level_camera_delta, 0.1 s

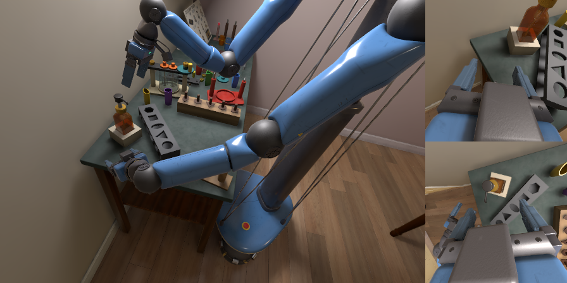R -215 399 657, -32 94 -12, 20 18 96, 94. L -227 589 447, -58 51 64, 74 -1 68, 76. Base. Camera 1439, 11 71 69, 99 -15 0

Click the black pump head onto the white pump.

done
